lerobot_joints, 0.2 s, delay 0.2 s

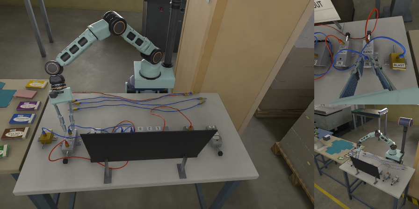R joints 52 41 -7 81 47 58 -99, 502 -437 1010, 55 17 -82, 27 -96 -2, 24. Torso joints 371. Base. Camera 1202 -153 1809, -72 14 -68, 11 99 9
{"j1.pos": 52.3, "j2.pos": 41.5, "j3.pos": -6.9, "j4.pos": 80.5, "j5.pos": 47.3, "j6.pos": 57.5, "j7.pos": -98.6, "grip.pos": 17, "t1.pos": 371.3, "forward.pos": 0.0, "left.pos": 0.0, "turn_left.pos": 0.0}

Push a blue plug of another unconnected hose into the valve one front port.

{"j1.pos": 54.7, "j2.pos": 37.1, "j3.pos": -8.0, "j4.pos": 79.6, "j5.pos": 45.3, "j6.pos": 63.6, "j7.pos": -96.9, "grip.pos": 29, "t1.pos": 371.3, "forward.pos": 0.0, "left.pos": 0.1, "turn_left.pos": 0.0}
